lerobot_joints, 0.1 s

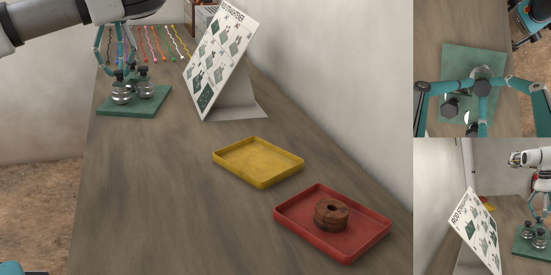R joints 112 22 -94 89 -76 92 133, 523 24 113, 0 0 -100, -40 91 0, 31, tips 0 -22 198, 19 10 198, -18 11 199. Torso joints 254. Base. Camera 72 -1002 465, 53 71 -46, 80 -60 0
{"j1.pos": 112.1, "j2.pos": 21.7, "j3.pos": -93.6, "j4.pos": 89.2, "j5.pos": -76.3, "j6.pos": 92.2, "j7.pos": 133.5, "grip.pos": 17, "thumb_x.pos": 0.0, "thumb_y.pos": -22.1, "thumb_z.pos": 198.2, "index_x.pos": 18.9, "index_y.pos": 10.3, "index_z.pos": 198.5, "middle_x.pos": -17.9, "middle_y.pos": 11.4, "middle_z.pos": 198.6, "t1.pos": 254.2, "forward.pos": 0.0, "left.pos": 0.0, "turn_left.pos": 0.0}

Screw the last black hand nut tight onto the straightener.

{"j1.pos": 112.1, "j2.pos": 21.8, "j3.pos": -93.6, "j4.pos": 89.3, "j5.pos": -76.3, "j6.pos": 92.3, "j7.pos": 133.4, "grip.pos": 24, "thumb_x.pos": 0.0, "thumb_y.pos": -29.1, "thumb_z.pos": 199.2, "index_x.pos": 23.7, "index_y.pos": 13.8, "index_z.pos": 198.8, "middle_x.pos": -23.5, "middle_y.pos": 14.2, "middle_z.pos": 198.9, "t1.pos": 254.2, "forward.pos": 0.1, "left.pos": 0.0, "turn_left.pos": 0.0}
